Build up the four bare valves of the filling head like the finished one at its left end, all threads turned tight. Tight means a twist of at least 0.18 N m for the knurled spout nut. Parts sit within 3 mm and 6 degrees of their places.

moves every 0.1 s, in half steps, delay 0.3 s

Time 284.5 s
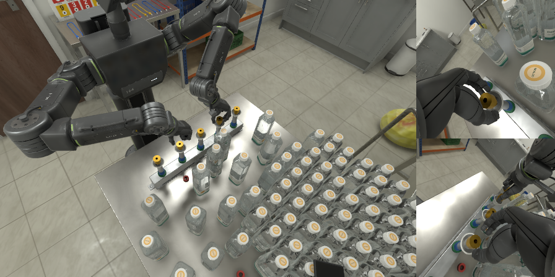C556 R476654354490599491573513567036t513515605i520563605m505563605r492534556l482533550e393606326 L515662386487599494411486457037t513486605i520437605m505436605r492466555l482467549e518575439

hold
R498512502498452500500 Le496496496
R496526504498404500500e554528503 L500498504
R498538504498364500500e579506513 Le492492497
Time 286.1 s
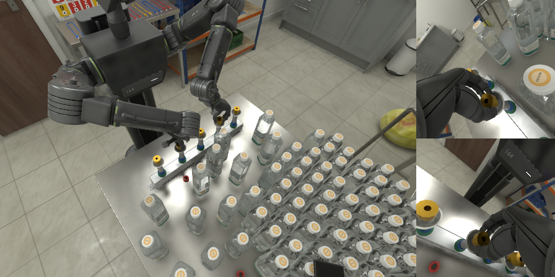C556 R477662355507599488452514587024t513520605i520557605m505556606r492534556l482533550e418591339 L516662386488599494414486452024t512479605i520444605m505443606r492467556l482467550e516573438

R498500500500572500500i499493498l501500498e460510473 L498498498500572500500t501488497i499503498m499506498l500500498e515496531
R498500500500618500500m500492497r500500498l501500498e426530452 L498498498500616500500t501490498r500500497
R500500500500644500500r500500498e405540444 L496498498500644500500l501500498e555522582
R500500500500654498500t503513497r500500498l500500498e402528456 L496498496500654500500t500489497i500504499m500506498r500500498l501500498e591568607
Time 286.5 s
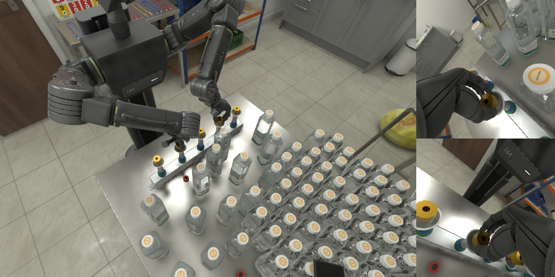C556 R477662355506599487458514590021t512523604i520556605m505556605r492534553l482533548e418591339 L516662386487599495411486457022t513478604i520444605m505444605r492467555l482467549e516573438

R502500498500656498500 L496498496498656500500t499488497r500500498e606610620
R502498498502656498500r500500498l500500498e428460500 L496498498498654500500t499488497i499506499m500508498r500500498l500500498e599630622
R500498498502656498500e452432522 L498498500498654500500t500488497r500500498l500500498
R498498500502656498500 L498498500498654500500i499505499r499500498
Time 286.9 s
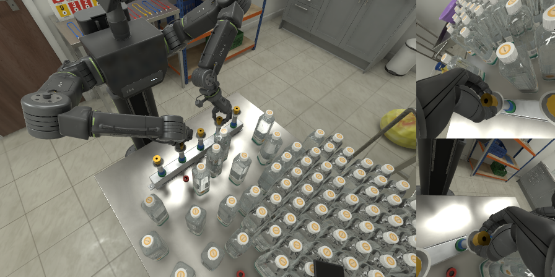C556 R477663354496599485521515596021t511523604i520556605m506556605r492534551l483533547e405595332 L515662386486599504404485522021t513477604i520445605m505444605r492467553l483467547e523576449

R498500502502654498500m499494498r500501498l500501499 L498498500498654500500r499500498l500499498
R498498500502646496500e564348641 L498498500496646500500
R496498498502632498500e565384629 L498498500496632500500
R496498498500618498500e551438586 L498498500496618500500t499486496r500499499l500499499
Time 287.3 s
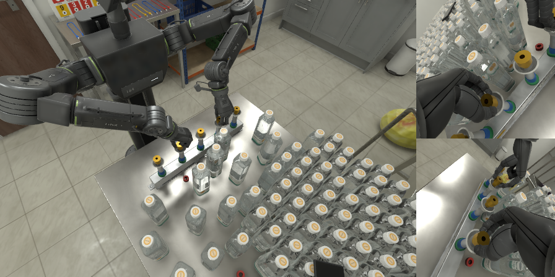C556 R477663354485599494592516535021t513522604i520556605m506555605r492534549l482533545e396586334 L515662386495599515464484592021t513478604i520446605m504445605r492467550l483467545e536593467

R496500498500618500500t504514496r500501499l500501499e535486531 L498500500498618500500
R496500498498630500500e529524486 L496500500500630500500
R498500498498644500500e532554455 L496500500500644500500
R498500498498652498500e544570450 L496498500500652502500t496487496m501506497r500499499e503524421
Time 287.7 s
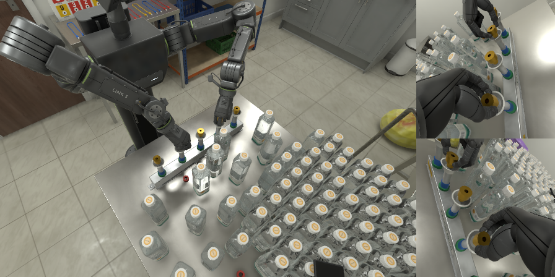C556 R477662354485599505595515471021t511522604i520556605m505555605r492535548l482534544e405565353 L515662386504599514528486595020t514478605i520445605m504445605r491467549l482466543e539600472

R496500498498656500500 L496500502500656502500e494506406
R496500500498656500500e573540504 L496500502500658502500e481472397
R496500502498656502500e579518536 L496500502502658500500e456422385
R496500502500656502500e578508550 L496500500502658500500e419372372
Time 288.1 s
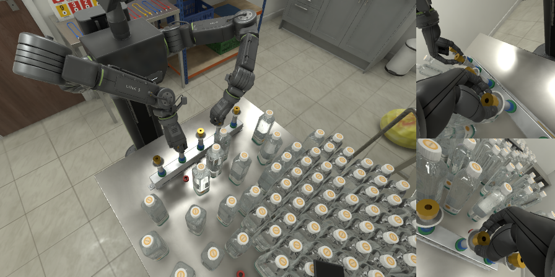C556 R476662354494599514540515409021t512522604i520556605m505555605r492535547l482535543e410571350 L515662386514599505590485541020t514477604i520445605m505445605r492465548l482465543e540606465

R496500502500628502500t502507498i500497499m500497499e563500553 L498498500502628500500t498494498i500502499m500504499r500499500e408370387
Rt501500500i501500500m500499500 L500496500502578498500t500499500i500499500m500499500r500501500
R498500500500508500500t501499500i500501500m500501500 L498496498502508498500t499500500i500498500m500498500r500501500e480474482
R500498500500438500500t501498500i500502500 L498498498504438498500t500501500i500498500m500498500r500501500e529530536
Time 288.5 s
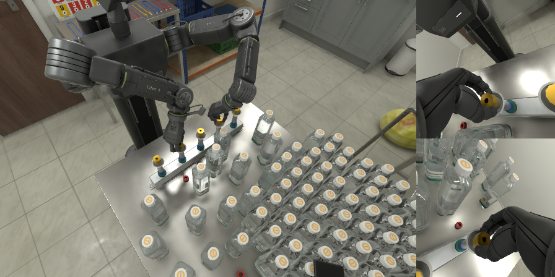C556 R476663354505599513466514407021t512522604i519555605m505555605r492535547l482535543e421575353 L515663386513599494593486466021t513478604i520445605m506445605r492465547l482465543e535597448

R502498502500386502500t501499500i499503500m500502500 L498498500502386498500t500502500i499498500m500498500r500499500e554556574
R502498504500358502500t501498500i500503500m500503500e435506445 L498498500502358500500t500503500i499498500m500497500r500499500e560572597
R500498504500348500500t501496500i500505500m500507500r500500502l500500501e417530415 L498496500502348500500t500505500i499494500m500494500r500500502l500500502e551568606
R498498504500346498500i500505500r500499503l500498505 L498496498500346500500i500495500r500501505l500501503e535550601
